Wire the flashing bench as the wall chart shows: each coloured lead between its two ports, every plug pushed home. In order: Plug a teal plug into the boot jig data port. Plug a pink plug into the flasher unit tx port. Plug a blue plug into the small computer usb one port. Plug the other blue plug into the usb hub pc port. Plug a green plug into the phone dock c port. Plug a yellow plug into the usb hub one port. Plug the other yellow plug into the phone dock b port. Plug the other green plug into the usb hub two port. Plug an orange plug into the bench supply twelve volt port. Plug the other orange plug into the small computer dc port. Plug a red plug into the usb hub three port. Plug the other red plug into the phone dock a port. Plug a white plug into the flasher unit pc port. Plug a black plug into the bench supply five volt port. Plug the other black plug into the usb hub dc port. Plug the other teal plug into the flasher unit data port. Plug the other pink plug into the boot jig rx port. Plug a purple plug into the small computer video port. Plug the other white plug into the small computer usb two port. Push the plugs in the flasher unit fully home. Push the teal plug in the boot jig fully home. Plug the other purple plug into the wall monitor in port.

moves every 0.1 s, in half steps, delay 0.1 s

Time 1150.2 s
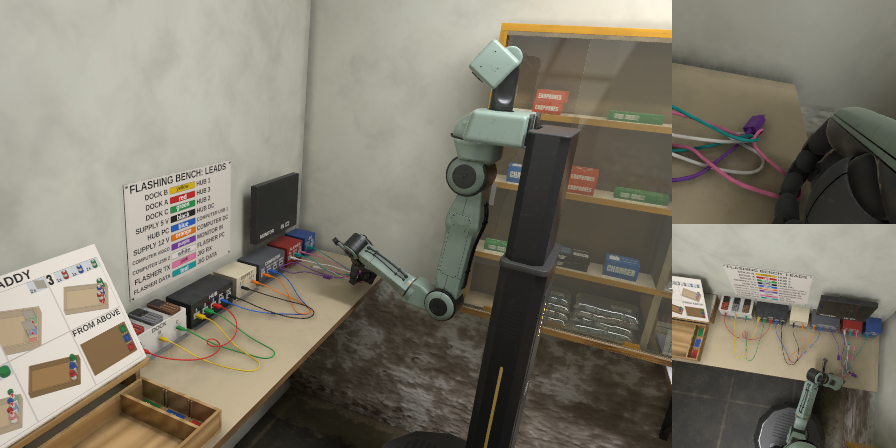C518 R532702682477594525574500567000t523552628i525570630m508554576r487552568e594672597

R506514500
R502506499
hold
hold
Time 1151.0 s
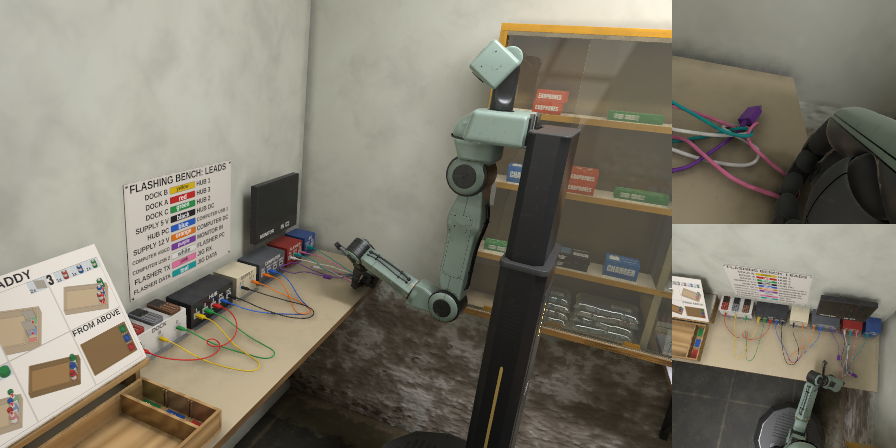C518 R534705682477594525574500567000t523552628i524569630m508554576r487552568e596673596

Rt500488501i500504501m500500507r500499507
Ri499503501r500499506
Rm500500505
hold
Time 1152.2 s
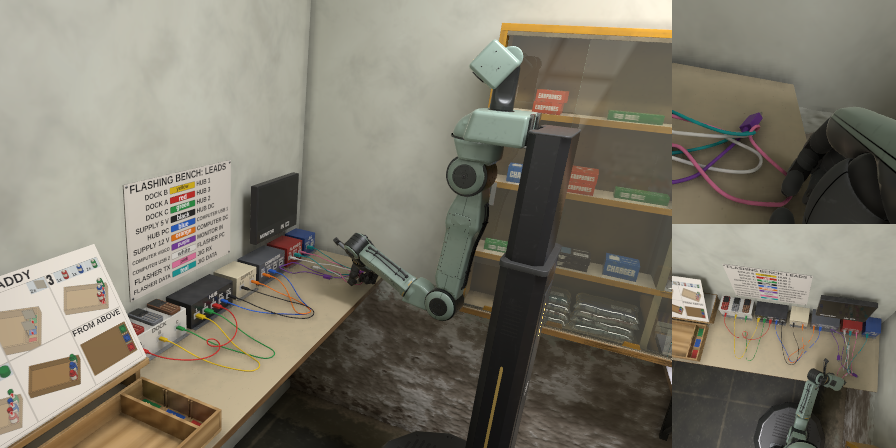C518 R532701683478595524575500567005t522539629i524573631m508552589r487548580e592672599

hold
R500498500
hold
hold
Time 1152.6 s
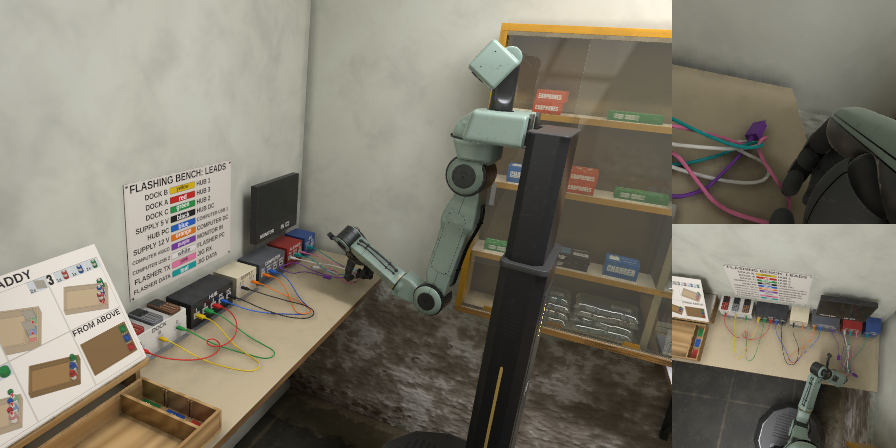C518 R530698686483596521578500563005t522539629i524573631m508552589r487548580e586671603

hold
hold
hold
hold
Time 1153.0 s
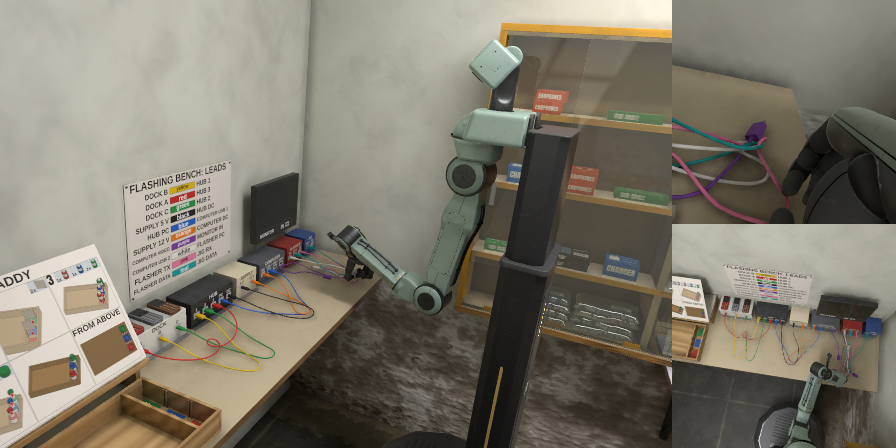C518 R530698686482596522578500563005t522539629i524573631m508552589r487548580e586671603

hold
R471504515500508500500
R447510531500518500500
R447518539500518500500
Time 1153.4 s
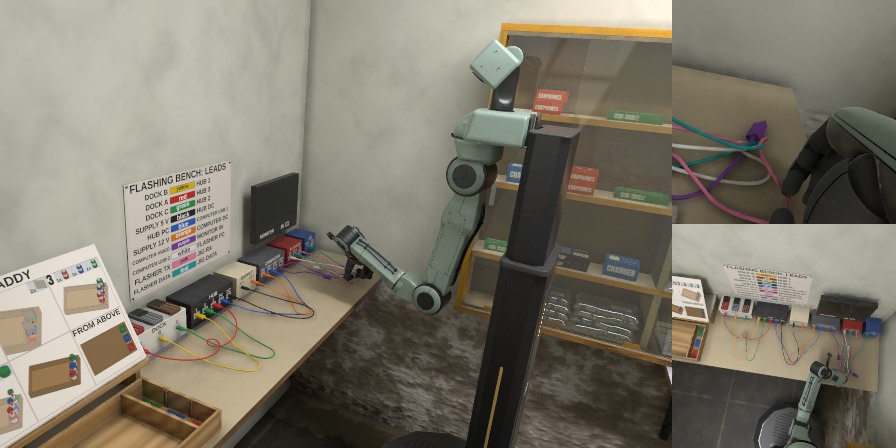C518 R528699687483596522579500561005t522539629i524573631m508552589r487548580e583671605

R463524536500514500500
R482524524500508500500
R495522510
R499518502
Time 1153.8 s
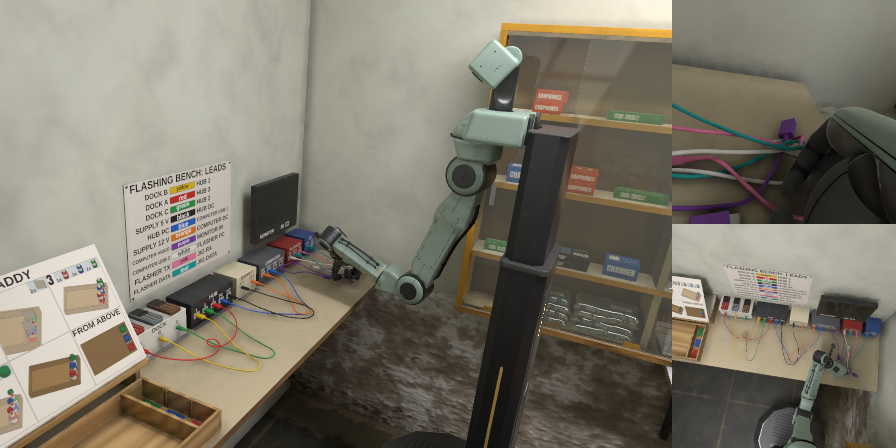C518 R519703694486596524585500552005t522539629i524573631m508552589r487548580e573668613

R498512501
R500506500
hold
hold
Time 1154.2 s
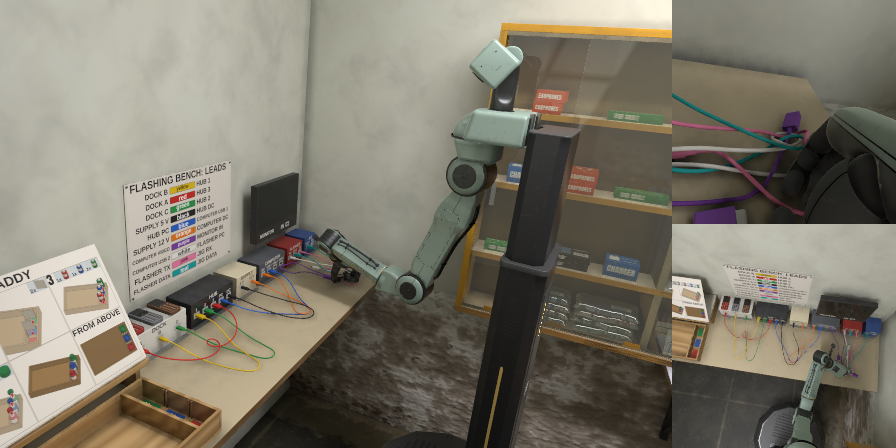C518 R519706694486596524585500552004t522539628i524573631m508552589r487548580e573668613

hold
hold
Rt500503500i501496500
Rt500504500i501495500
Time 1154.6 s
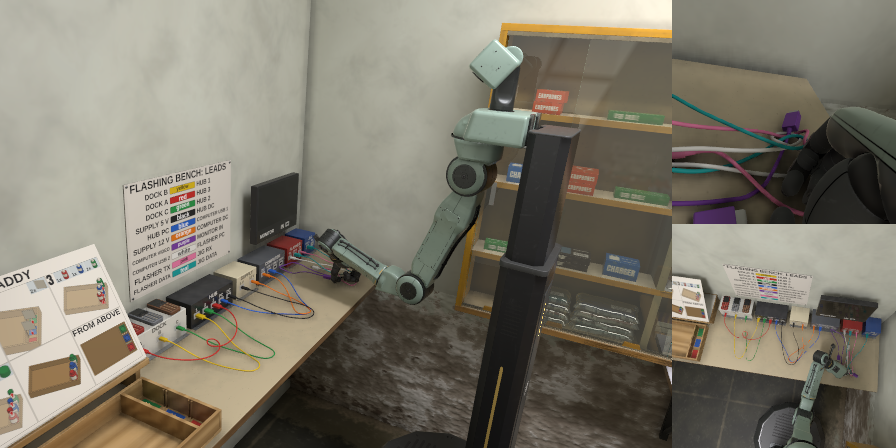C518 R519706694485596524585500552004t523539628i524573631m508552589r487548580e573668612

Ri501495500
R500504500t499503500i500495500
Ri500495500
Rt499503501i500495500
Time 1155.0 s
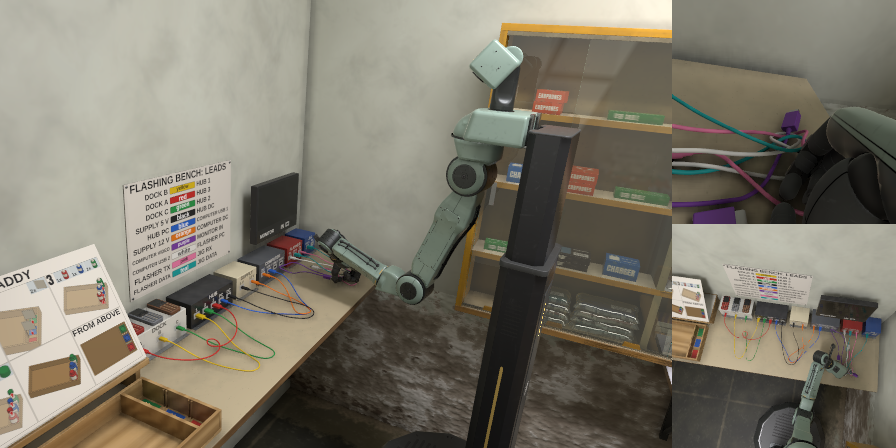C518 R519706694485596524585500552000t523543628i525568631m508552589r487548580e573668612

Rt500503501i501495500
Rt500503500i501495499
Rt500504500i501495498
Rt500501500i500499499
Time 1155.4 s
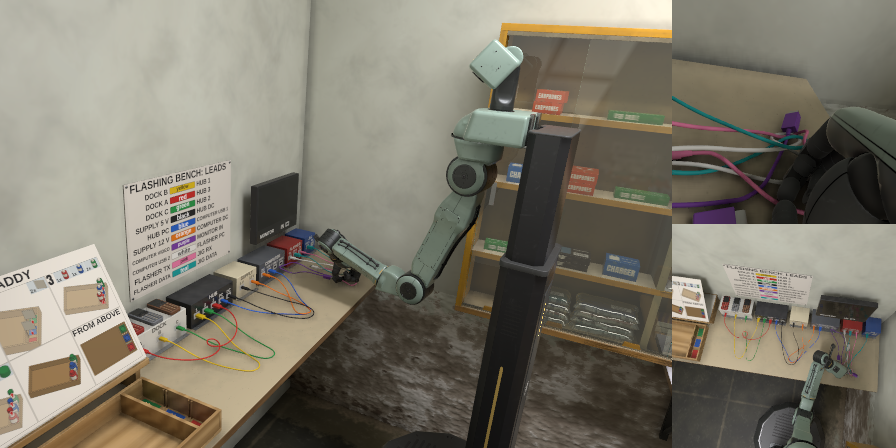C518 R519706694485596524585500552000t522546629i525564631m508552589r487548580e573668613

Rt500501499i500497498
Rt500504498i501495497m500500497r500500497
Ri501494497m500500496r500500496
Ri501494497
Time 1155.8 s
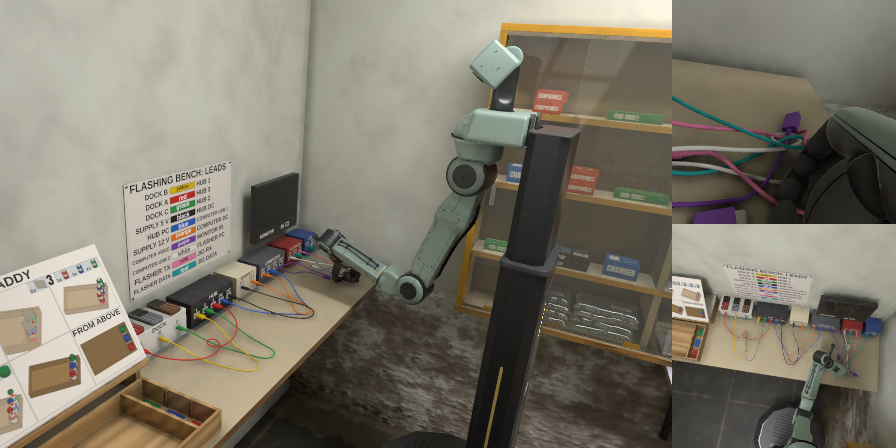C518 R519706694485596524585500552000t522546628i525564631m508552589r487548579e573668613

Rm500500496r500500497
Rm500500496r500500497
Rm500500496r500500497
Rm500500496r500501497
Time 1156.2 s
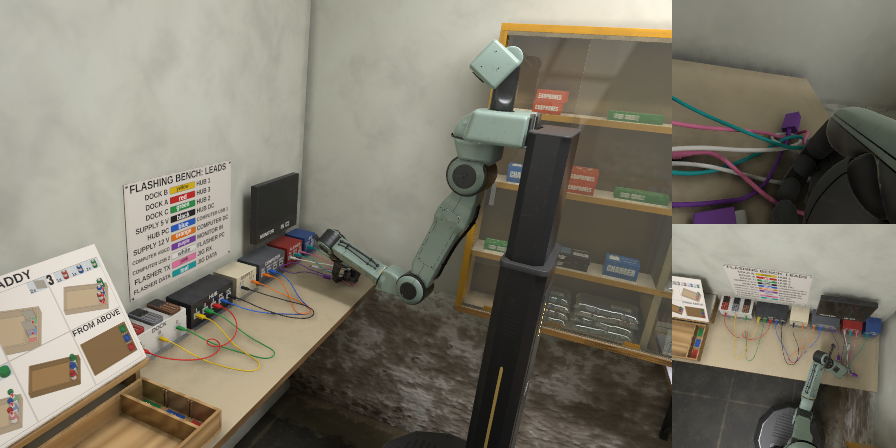C518 R519706694485596524585500552000t522546628i525563631m508553583r487548574e573668613

Rm500500496r500501497
Rr500501497
R500502500m500501497r500501497
R501492498
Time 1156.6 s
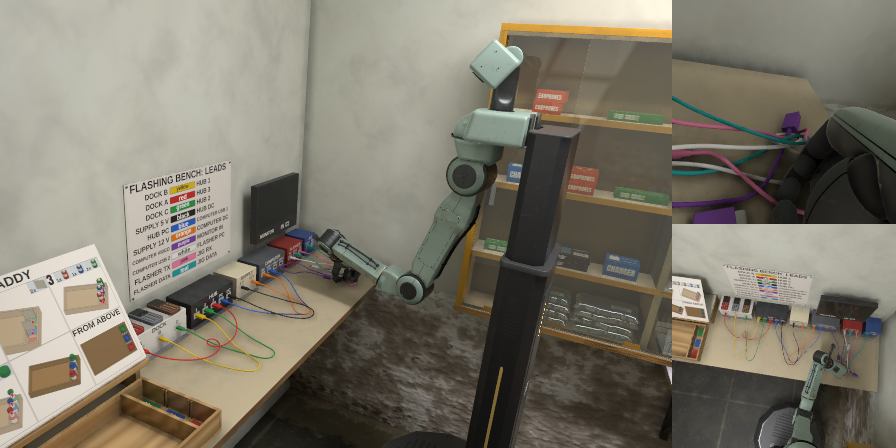C518 R519706694485596524585500552000t522546628i525563631m508553578r487550570e573668613

R504478493m500501498r500501498
R514464477506494505500i501495497r500502499
R524456462513488509500t500503499i501496498m500500501r500501500
R534450452516480510500t500502499i501497498m500499503r500500502
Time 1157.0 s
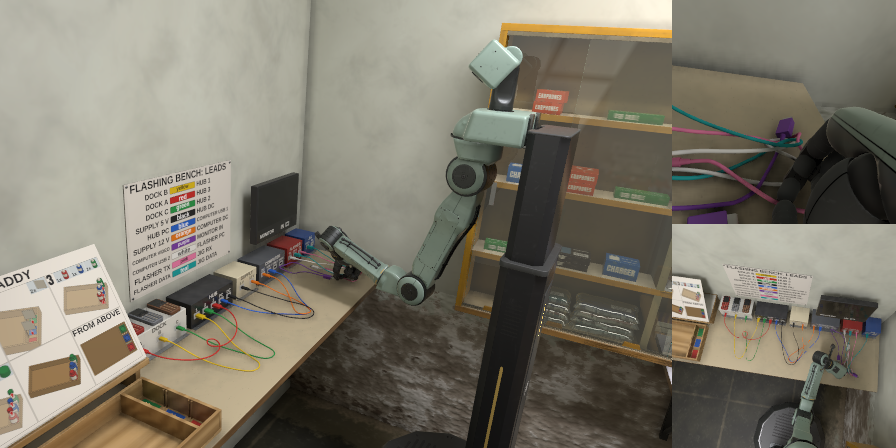C518 R520701692484595525584500554000t522546628i525563631m508554576r487551568e575669611

R536444452514472511500t500503499i501496498
R528440460511460509500
R513436473509450508500t500504498i500495497m500501499
R495432483504442505500i501494497m500501498r500500499
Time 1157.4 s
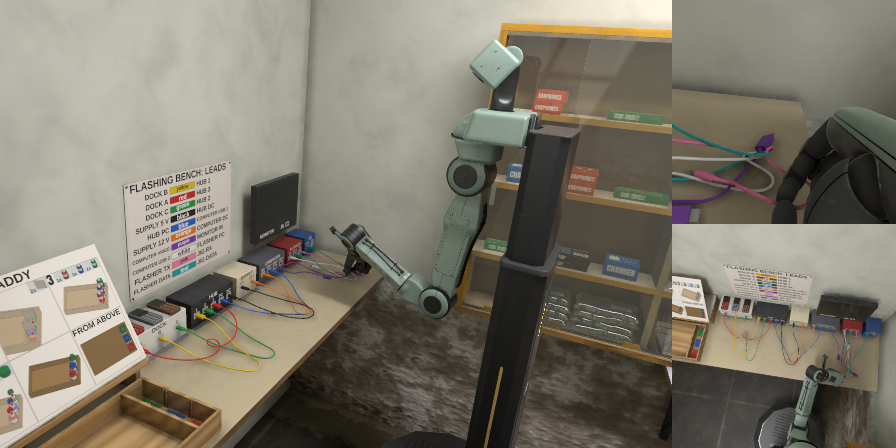C518 R527689683470591529571500571000t522546629i525563631m508553579r487551570e592672599

R476434490501438502500t500505497r500500498
R461450497500436500500m500500498
R454468499502436499500r500501499
R460484499501440502500i501494496
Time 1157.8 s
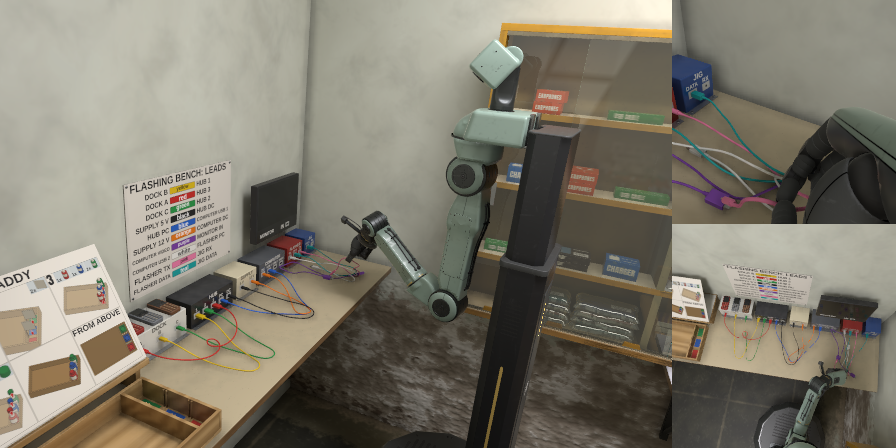C518 R522676679459590513532501595000t523546629i525563631m508554577r487551568e596673597

R470494498501450502500
R485498498501470502500
hold
Rt500505498i500495497
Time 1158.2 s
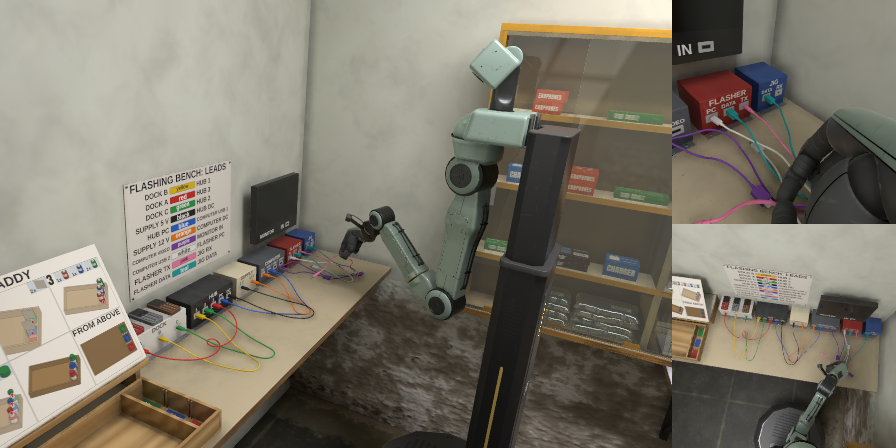C518 R515674678457590498496500600000t523546629i525563631m508554576r487552568e595672598

Rt500503499i500497498m500500501r500499501
Rm500500503r500499502
Rm500499504r500498503
R500502500m500499504r500499503
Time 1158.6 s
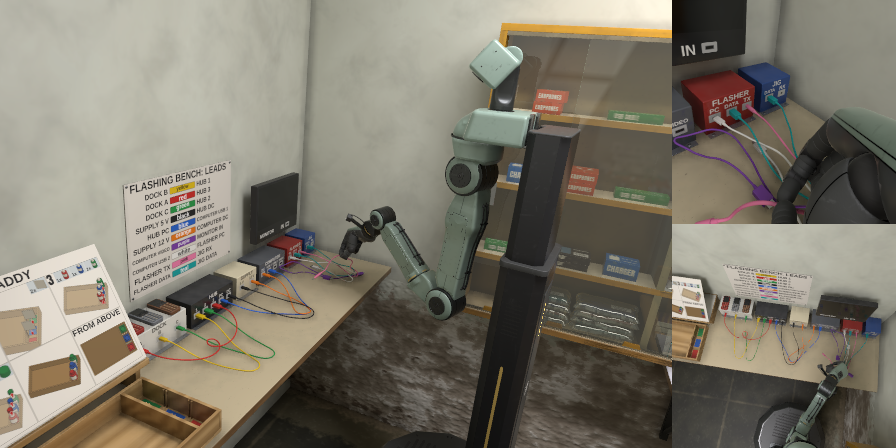C518 R515674678456590498496500600000t522546629i525563631m508554577r487551569e595672598

hold
R500502500m500500502r500500502
hold
hold
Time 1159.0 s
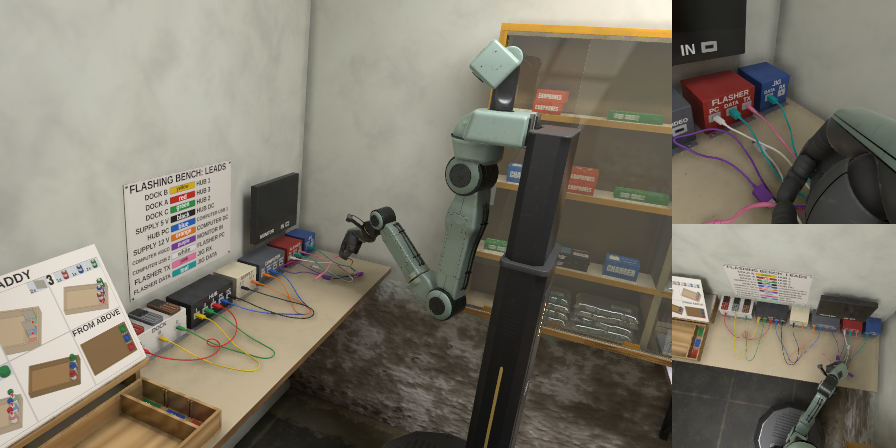C518 R515674678456590498496500600000t522546629i525563631m508553581r487550572e595672598

hold
hold
hold
hold
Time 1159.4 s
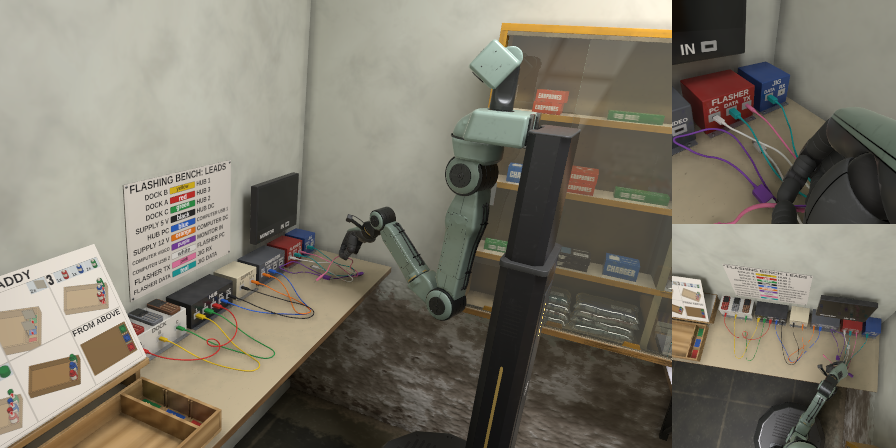C518 R515674678456590498496500600000t522546629i525563631m508553581r487550573e595672598

hold
hold
hold
hold
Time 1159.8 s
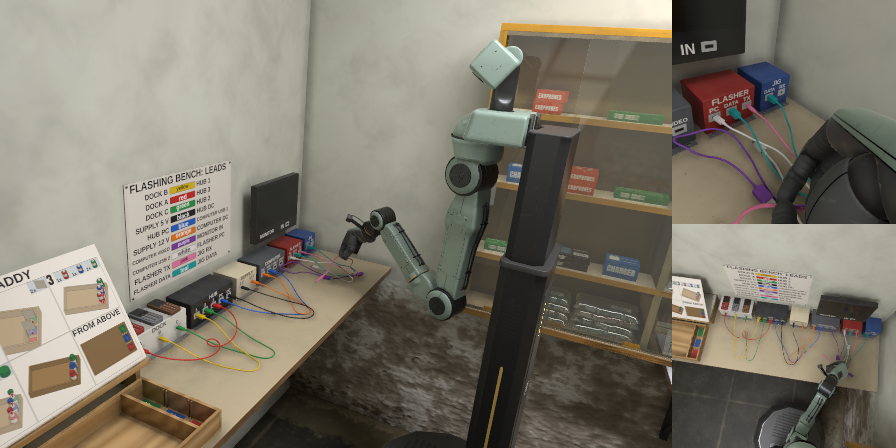C518 R515674678456590498496500600000t522546629i525563631m508553581r487550573e595672598

R506532498500502500500
R510564499500504500500
R518578497500506500500
R522578496500508500500i501496498r500500499
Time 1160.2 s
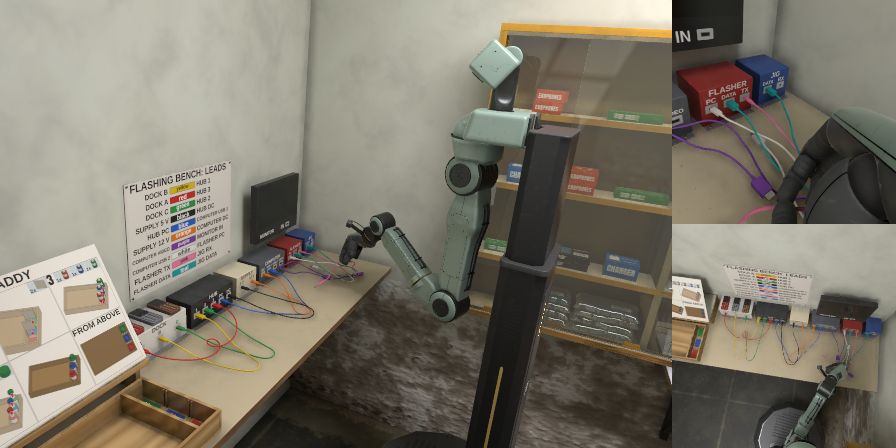C518 R516681678456590498497500600000t522546629i525563631m508553581r487550573e598673594

R522576496500510500500t500504498m500500498
R520568496500510500500r500500498
R516556497502508501500
R514546498502506499500m500501499
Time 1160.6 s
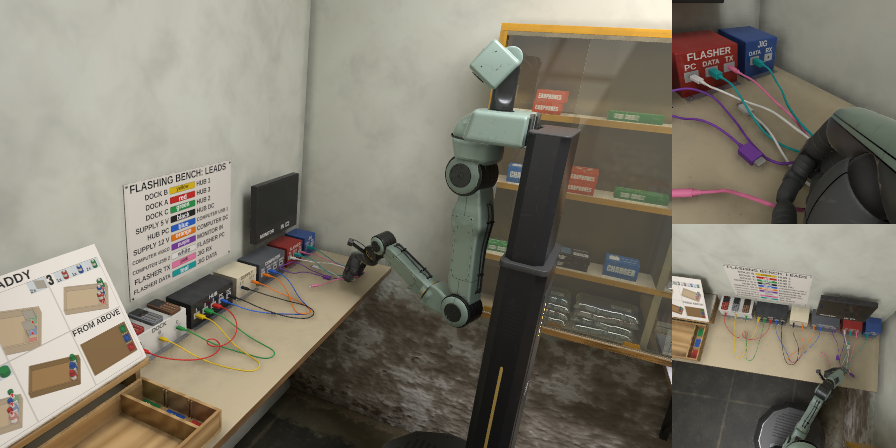C518 R521697678456590501504501600000t522546629i525563631m508553580r487550571e605672587

R508532498t500503499i500497498
R504522499m500500501r500500501
R502512499m500499502
Rr500500502
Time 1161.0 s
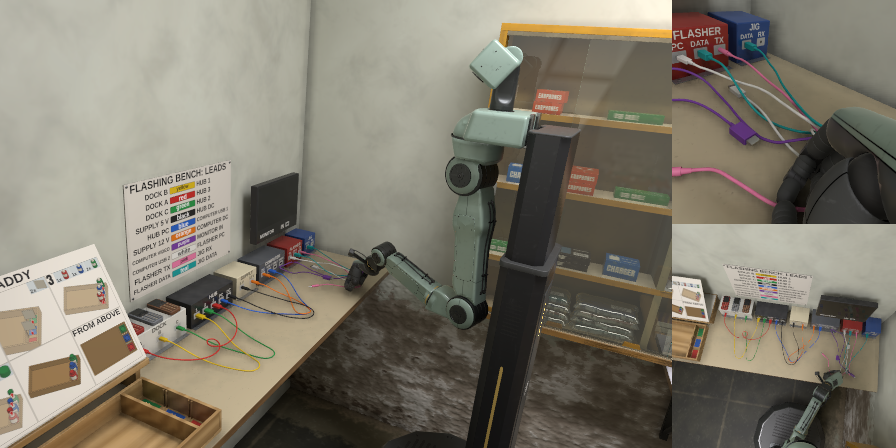C518 R523705678457590503506500600000t522546629i525563631m508553579r487550571e608672584

hold
Rm500500501
hold
hold
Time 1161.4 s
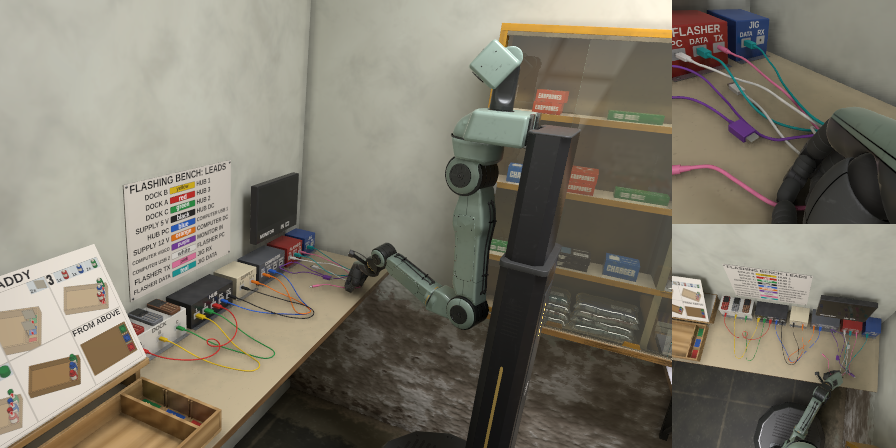C518 R523705677457590503506500600000t522546629i525563631m508552581r487550573e608672584

hold
R498498501
hold
hold
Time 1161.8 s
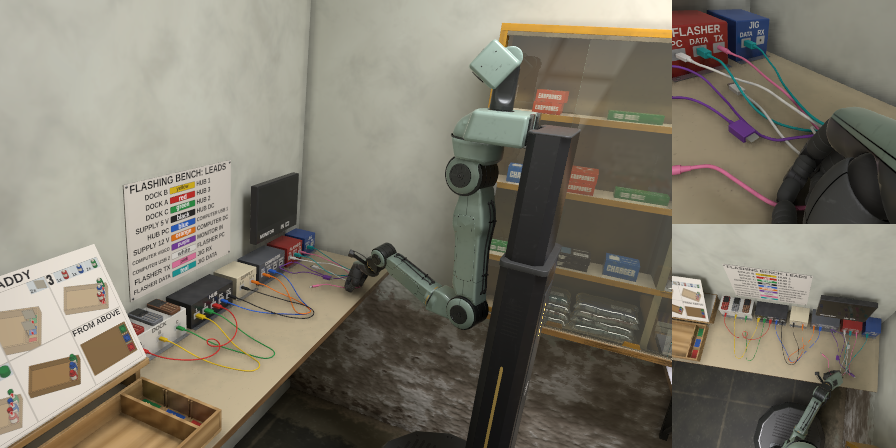C518 R523705678457590503506500600000t522546629i525563631m508552582r487550573e608672584

hold
Rt500502499i500498498m500500501
Rt500498499i500503499m500500503r500499503
Rt500494500i499509500m500498505r500499506
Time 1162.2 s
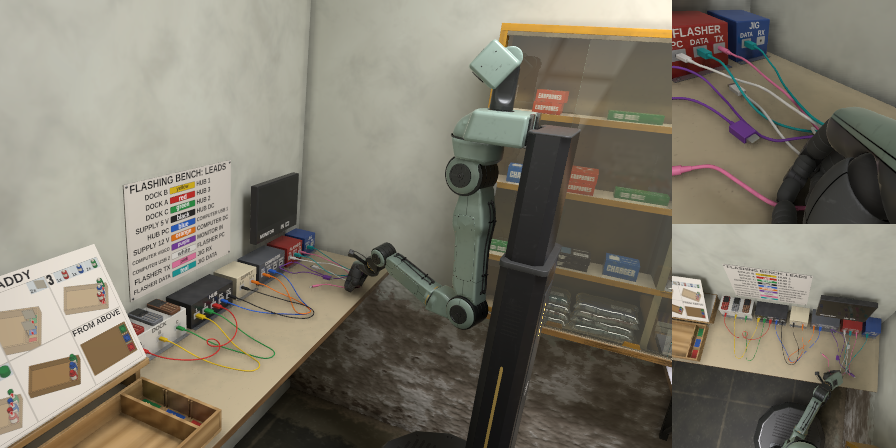C518 R522705678457590503506500600000t522546629i525563631m508552582r487550573e608672584

Rt500493500i499511500m500498505r500499506
Ri499508500m499499504r500499504
Rm499502503
Rt500499500
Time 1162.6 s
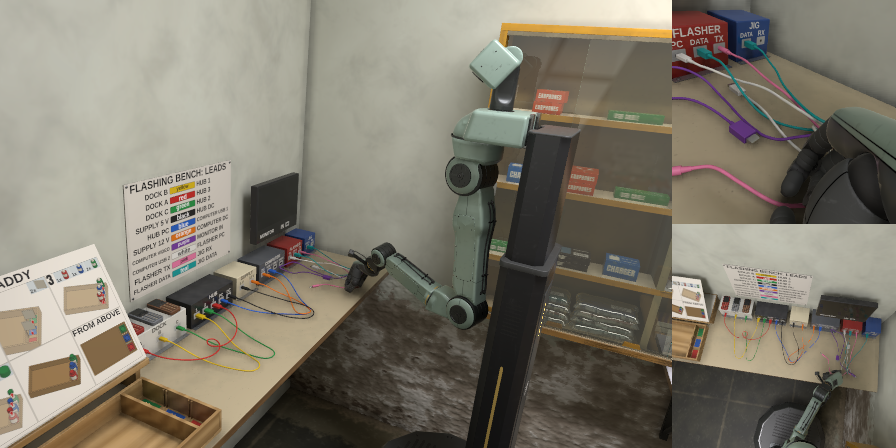C518 R522705678457590503506500600003t522540629i524573631m508550587r487549579e608672584

hold
hold
hold
R498492501
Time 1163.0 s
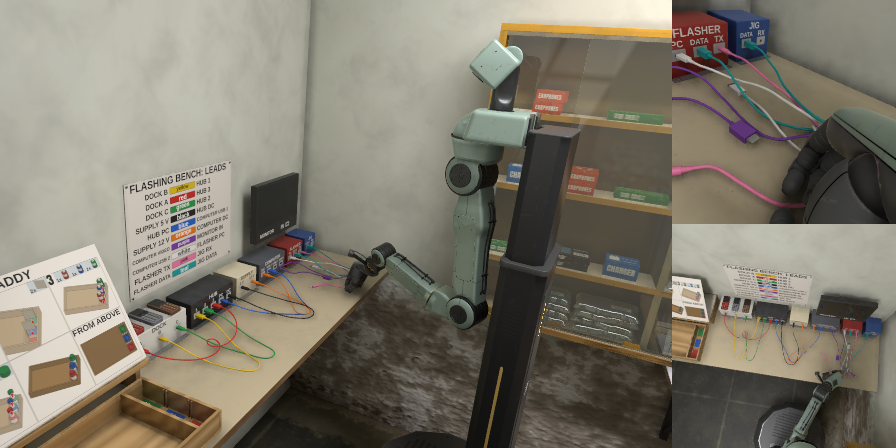C518 R522705678457590503506500600006t522539629i524574631m508552589r487548579e608672584

R492476502
R478464502499498502500
R454458501500494506500
R450464500500494506500
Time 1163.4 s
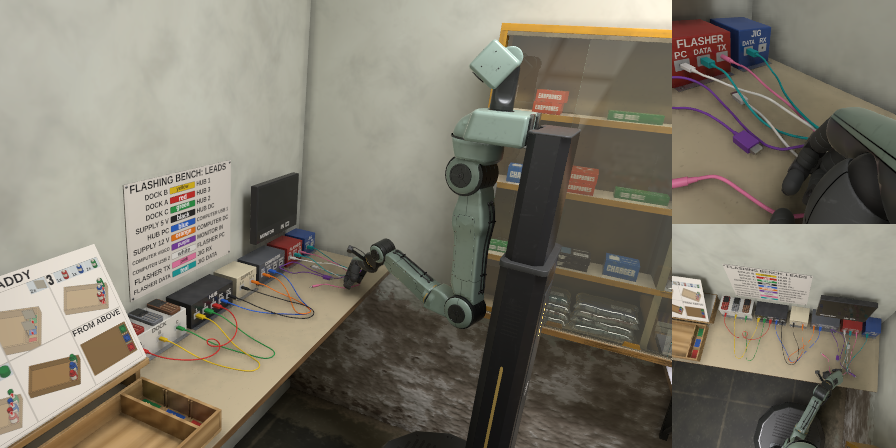C518 R520700678456590502506500600006t522539629i524574631m508552589r487548579e606672586

R471482500
hold
hold
hold
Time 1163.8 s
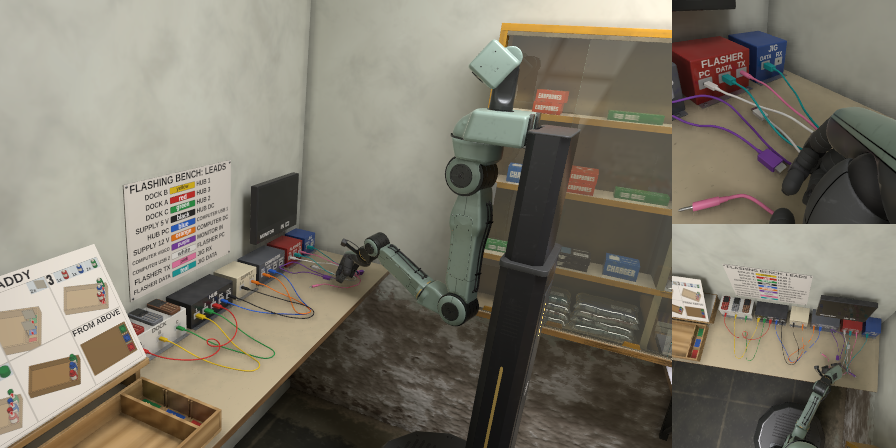C518 R513696678453588501503500600006t522539629i524574631m508552589r487548579e603672590

hold
R485502506500482500500
R472502512499464498500
R469502514501458498500
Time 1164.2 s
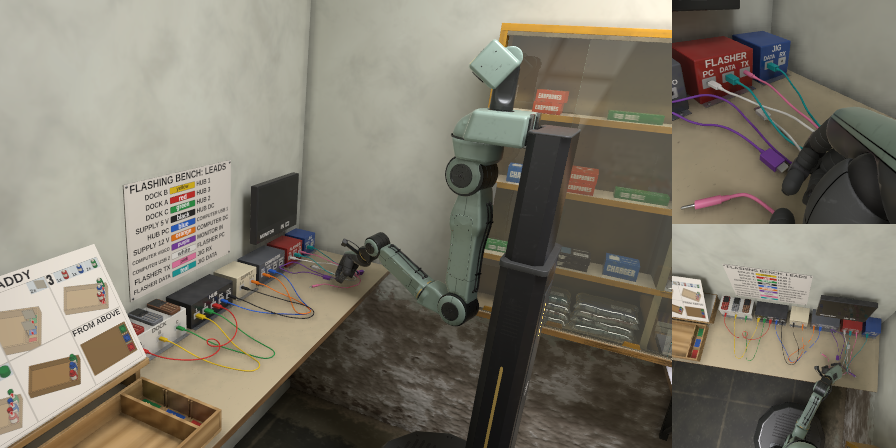C518 R512696678453588499498500600006t522539629i524574631m508552589r487548579e602672591

R467504514501458498500
R466504512499458498500
R468504512500458500500
R463512509502458499500
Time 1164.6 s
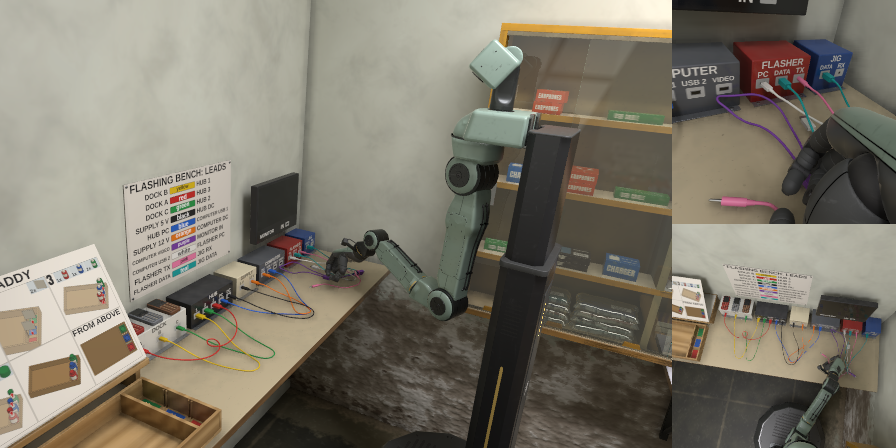C518 R505697680458589484466500594006t522539629i524574631m508552589r487548579e595672598

R462520507502462499500
R474524504500478500500
R489524497500492500500
R496516495
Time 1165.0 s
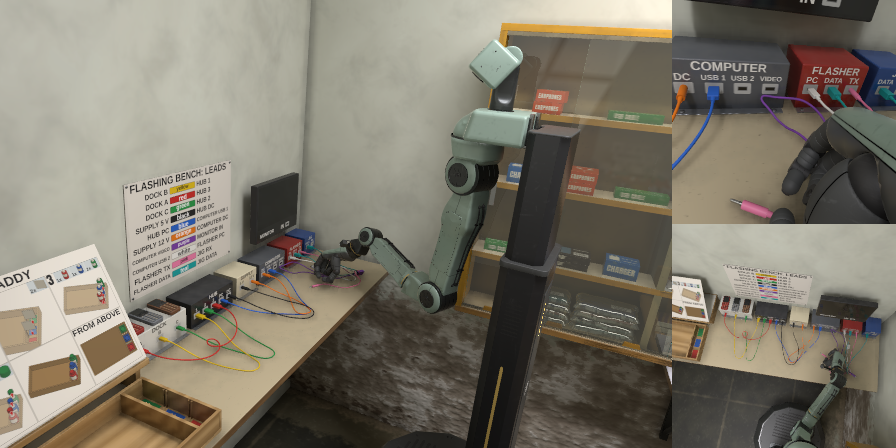C518 R498701681464590475443500582006t522539629i524574631m508552589r487548579e590672606

hold
hold
hold
R501514502
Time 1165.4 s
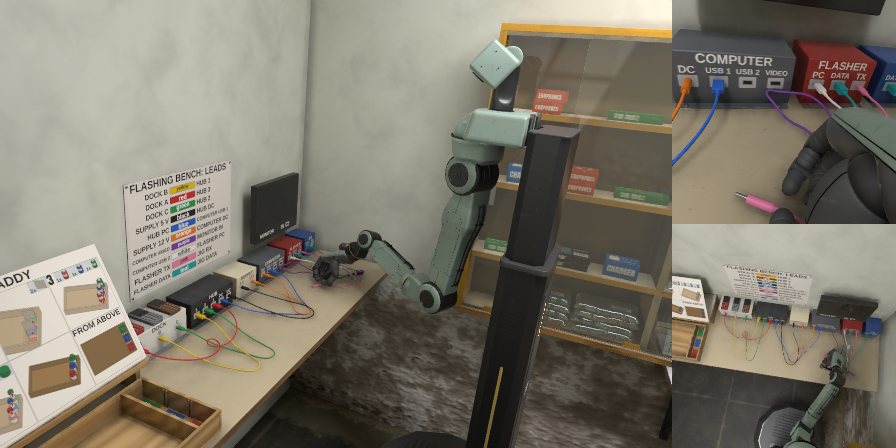C518 R497703680464590475442500582006t522539629i524574631m508552589r487548579e590672606

R502524501
R502518499
R501516498r500501501
hold
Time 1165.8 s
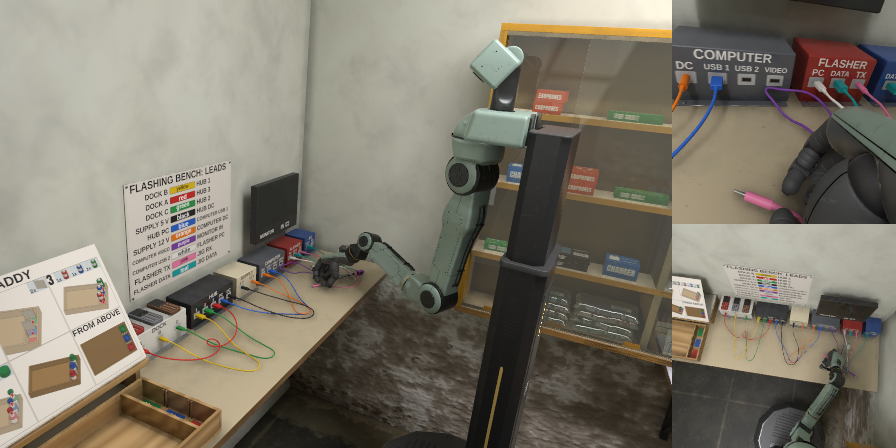C518 R497705681464590476442498582006t522539629i524574631m508552589r486548579e590672605

hold
R499514498504500486500
R499512498511500474500
R499508498507502481500r500501501
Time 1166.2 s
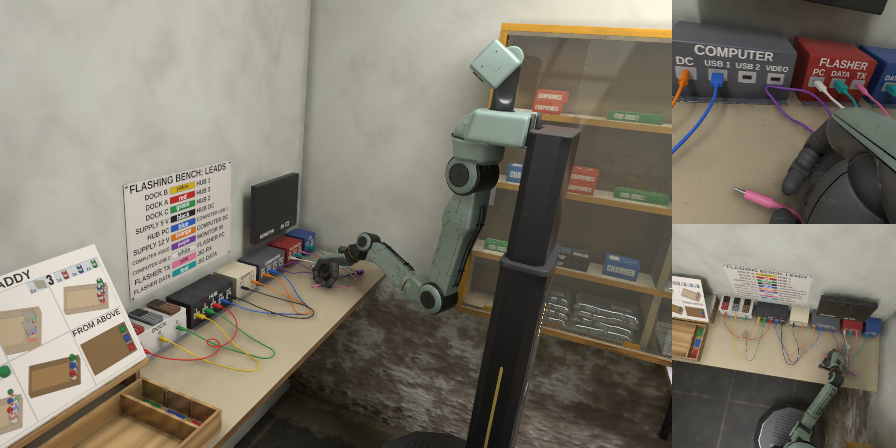C518 R498705681468593480442498582006t522539629i524574631m508552589r486548579e590672605

hold
hold
Ri500499500
Rt499503501i500495501r500499500
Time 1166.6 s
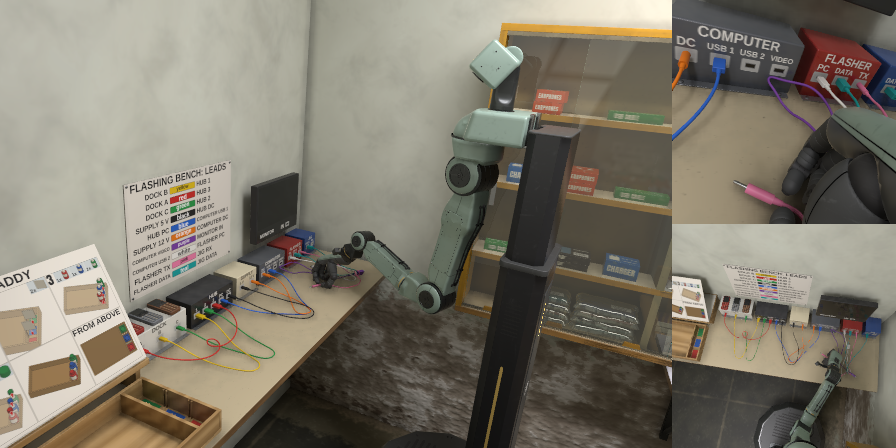C518 R498706681476596483443500582005t523539628i524574630m508552589r486549580e589672605

hold
Ri500495501
Rt500503501i501495500
Ri501495500
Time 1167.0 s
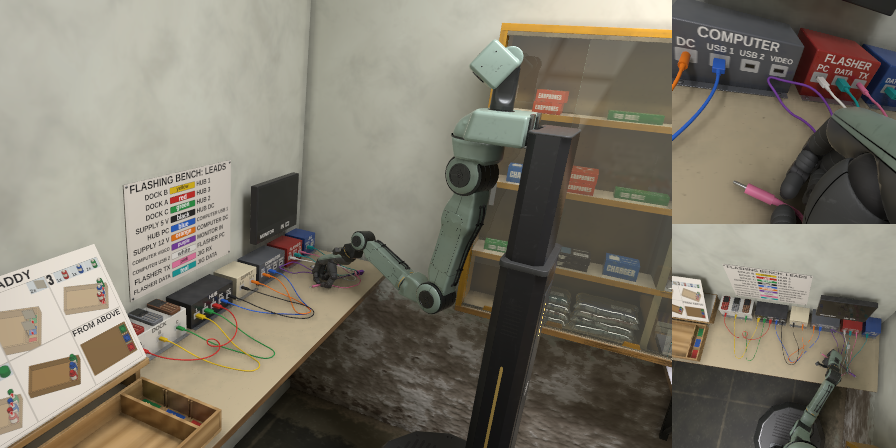C518 R498706681475595483443500582000t522542628i524570631m508552589r486548580e589672606

Rt500503500i501495500
Rt499503500i500496500
Rt500503501
Rt500503501i499500500
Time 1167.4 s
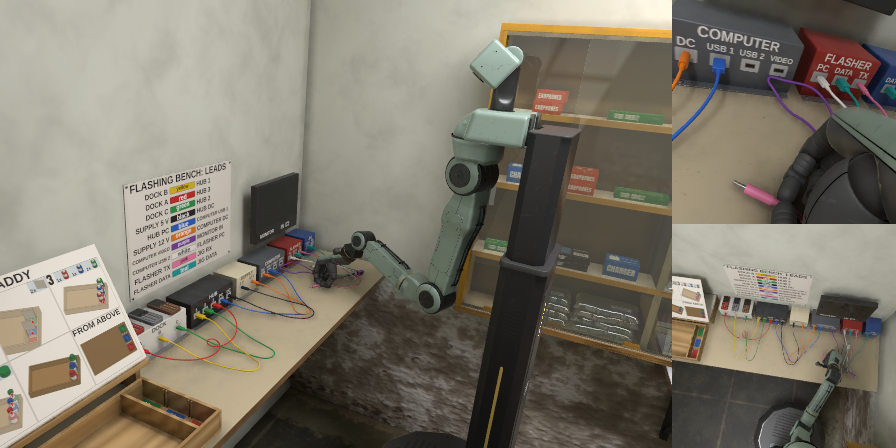C518 R498706681475595483443500582000t523545628i525564631m508552589r486548580e589672606

Rt500501500i500498499r500500499
Rt500503498i501495497m500500497r500500497
Rm500500496r500500496
Rr500500496
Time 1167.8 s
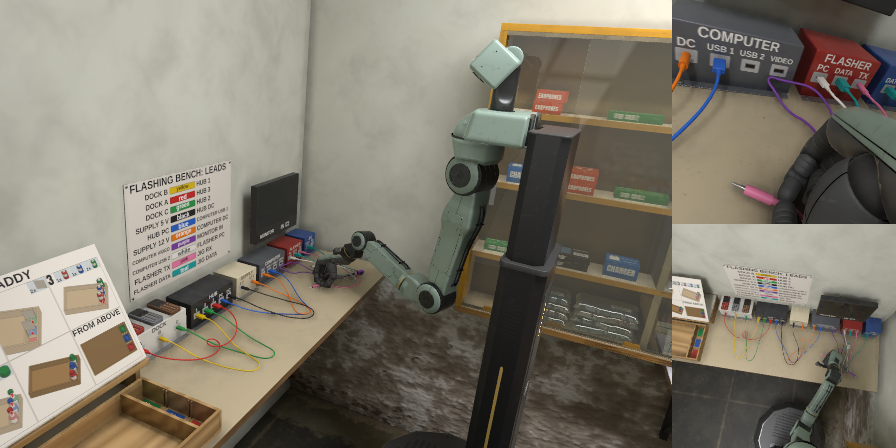C518 R498706681475595483443500582000t523546628i525564631m508553589r486548579e589672605

Rt500503499m500500496r500500496
hold
Rm500500496r500501497
R500504500
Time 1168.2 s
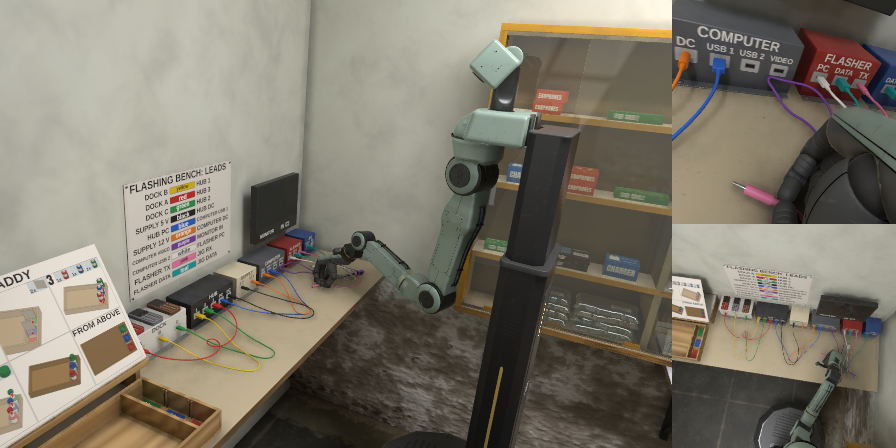C518 R498706681475595483443500582000t523546628i525564631m508553583r486548574e589672606

R500496500m500500497r500501498
R500486500r500501498
R500470500i501496498r500501498
R501458504500502500500t500501500i501497499r500501500
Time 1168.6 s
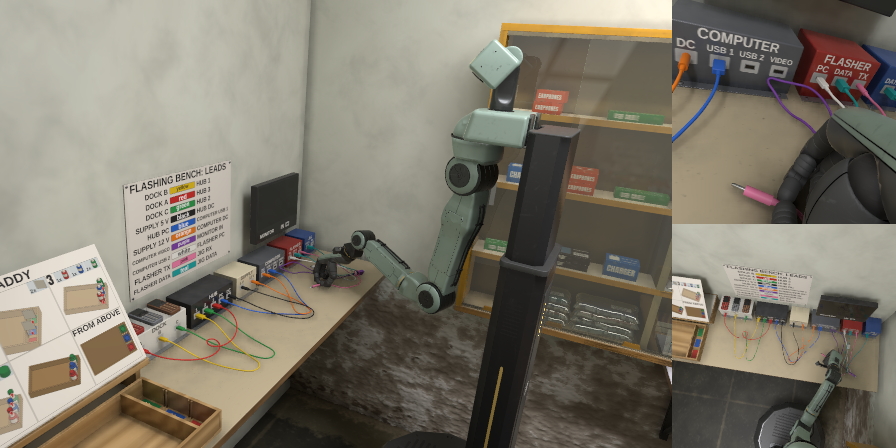C518 R498705681476595483443500582000t523546628i525564631m508553580r486550571e588672606

R502448520499520498500m500500501r500500501
R503444539499538498500m500500502r500500502
R504452555499546498500t500502499
R507464567499548498500
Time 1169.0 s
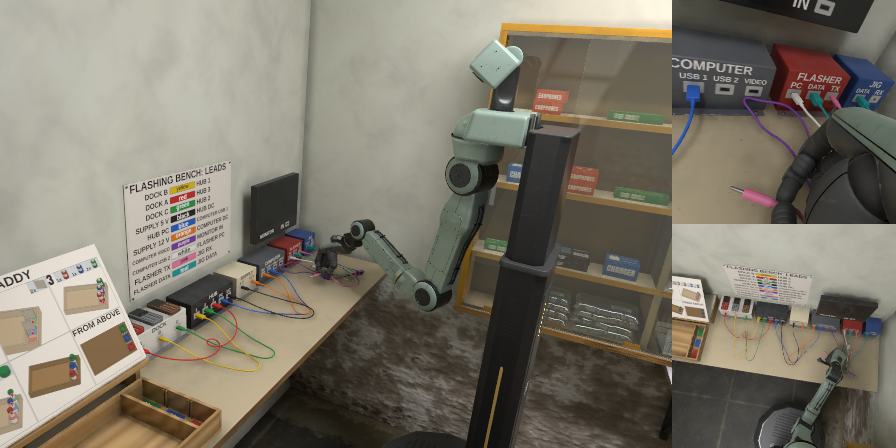C518 R498694685474596487456500590000t523545629i526563631m508553581r486550572e585671609

R510476570499548498500
R513484573499546498500t500503498i500497498
R513490573499546498500m500500499r500500499
R513492573499548498500t500504498i500496498
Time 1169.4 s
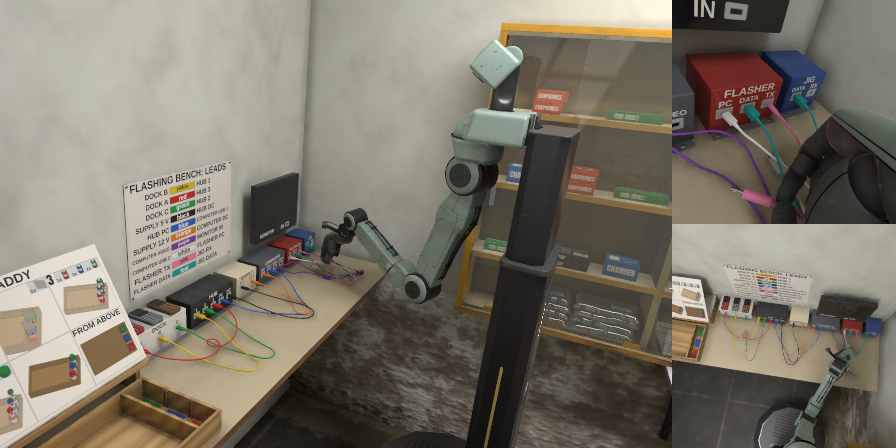C518 R500688701471596495490502599000t522545629i526563631m508553582r486550572e578668616

R514494575499548498500m500500498r500500498
R514496575499548498500
R512500576499548498500
R513506578499546498500
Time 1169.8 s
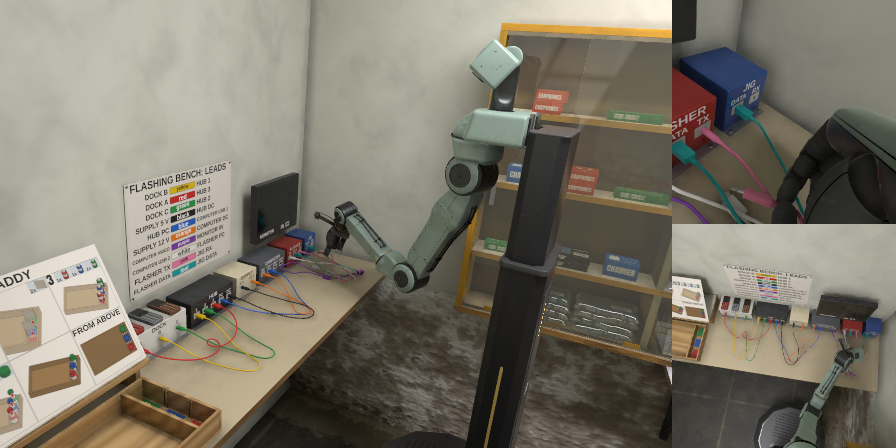C518 R503686718472596504526503597000t522545629i525563631m508553580r486550571e569663626

R514510588500532500500
R517514599500518500500m500501499
R523522606
R520528603
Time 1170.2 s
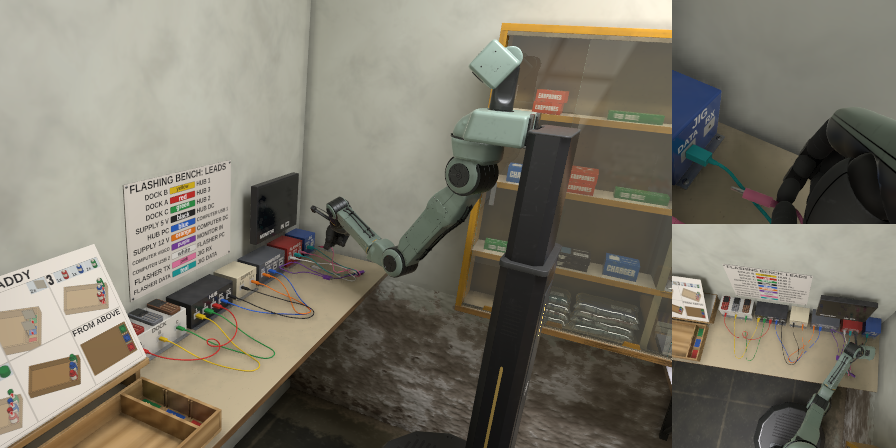C518 R505689737474596510549504587000t522545629i525563631m508553579r486550570e562655639

R495530581502500499500
R465530556
R460524535
R472514519
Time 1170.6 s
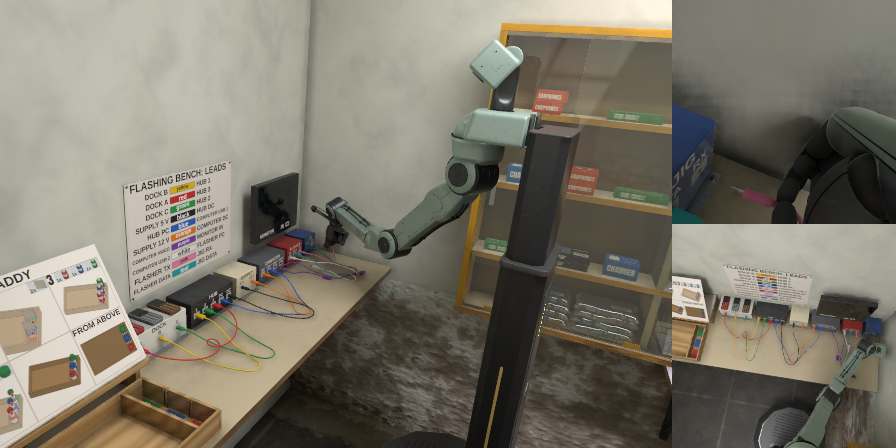C518 R504695755474596510550505587000t522545629i525563631m508554579r486550570e557645651

R486506508
Rt500503498
Rt500503499i500498499m500499501
Rm500499502r500500501
